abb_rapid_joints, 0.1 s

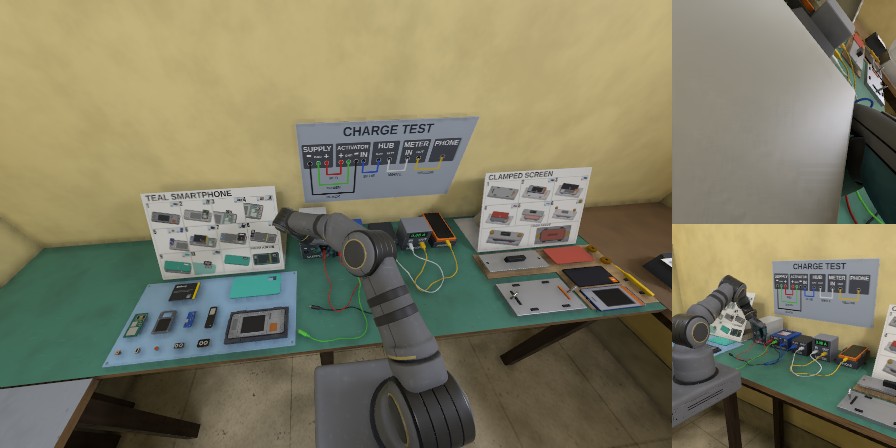R joints -9 60 35 64 -60 92 137, 533 142 49, 0 0 -100, 3 -100 0, 6, tips 12 30 104, 20 49 105, 5 48 105. Torso joints 514. Base. Head -6 44. Camera 19 150 690, 72 -7 -69, -10 -99 0
MoveAbsJ [-9.0,60.4,35.2,63.9,-60.1,91.9,137.4], vmax, fine, tool0;
g_MoveTo 5.7;
Set_thumb [12.1,30.4,104.4];
Set_index [19.7,49.1,105.1];
Set_middle [5.1,48.4,104.7];
Set_torso [513.9];
Set_base [0.0,0.0,0.0];
Set_head [-5.8,44.1];

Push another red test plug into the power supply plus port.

MoveAbsJ [-9.9,62.0,34.8,60.4,-60.6,92.3,135.8], vmax, fine, tool0;
g_MoveTo 0.0;
Set_thumb [17.5,56.1,92.5];
Set_index [17.5,35.7,99.6];
Set_middle [4.4,36.8,98.6];
Set_base [-0.1,0.0,0.0];
